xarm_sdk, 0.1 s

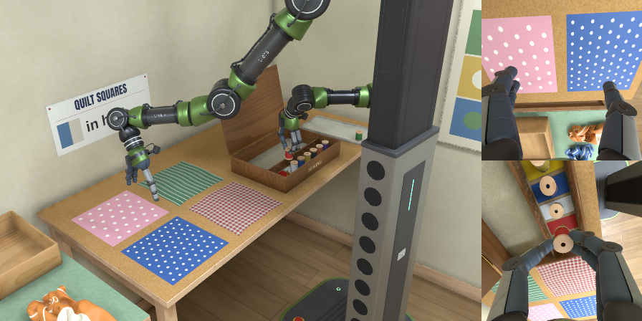R 329 15 144, 0 -1 -100, -99 11 0, 22, tips 0 -19 146, 12 19 147, -12 20 147. L 443 594 167, 0 0 -100, -100 0 0, 126, tips 0 75 145, 12 -74 147, -12 -74 147. Base. Camera -760 1213 965, 66 -58 -48, -67 -74 -4
right.set_servo_cartesian([329.5, 15.4, 144.1, -180.0, -0.3, -96.1])
right.set_gripper_position(145)
right.move_thumb(0.0, -19.2, 145.5)
right.move_index(11.5, 19.2, 146.9)
right.move_middle(-11.5, 19.7, 147.1)
left.set_servo_cartesian([442.6, 594.2, 167.2, 179.9, -0.1, -90.0])
left.set_gripper_position(850)
left.move_thumb(0.0, 75.2, 145.4)
left.move_index(11.5, -74.1, 146.5)
left.move_middle(-11.5, -74.1, 146.5)
base.move(0.0, 0.0, 0.0)

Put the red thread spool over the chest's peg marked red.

right.set_servo_cartesian([328.5, 23.3, 143.5, -179.9, -0.2, -95.1])
right.set_gripper_position(47)
right.move_thumb(0.0, -8.2, 141.7)
right.move_index(11.5, 11.0, 144.2)
right.move_middle(-11.5, 9.7, 144.2)
left.set_servo_cartesian([442.3, 593.8, 167.5, 179.9, -0.1, -90.0])
